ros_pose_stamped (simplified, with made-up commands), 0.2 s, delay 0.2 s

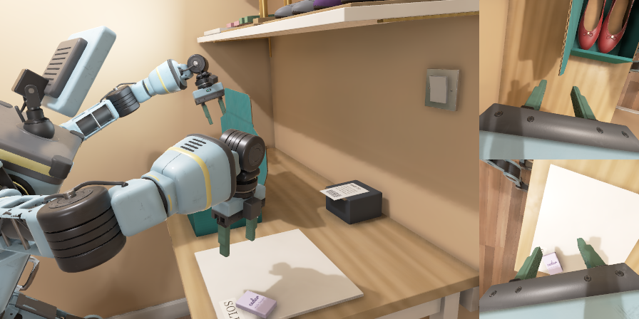R 542 -354 105, -8 12 -99, 87 50 -1, 69. L 674 302 244, 20 -24 -95, -98 0 -20, 48. Base. Camera 374 -1034 504, 25 92 -30, 95 -29 -9
right_pose: {position: {x: 0.5419, y: -0.3543, z: 0.1055}, orientation: {x: -0.499, y: -0.864, z: -0.032, w: 0.067}}
right_gripper: {position: 0.0687}
left_pose: {position: {x: 0.6739, y: 0.3019, z: 0.2438}, orientation: {x: 0.689, y: -0.708, z: 0.156, w: 0.014}}
left_gripper: {position: 0.0478}
base: {forward: 0.0000, left: 0.0000, turn_left: 0.000}

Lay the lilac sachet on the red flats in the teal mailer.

right_pose: {position: {x: 0.5427, y: -0.4417, z: 0.0778}, orientation: {x: -0.446, y: -0.892, z: -0.030, w: 0.065}}
left_pose: {position: {x: 0.6737, y: 0.3022, z: 0.2438}, orientation: {x: 0.689, y: -0.708, z: 0.156, w: 0.014}}
base: {forward: -0.0001, left: -0.0002, turn_left: 0.000}
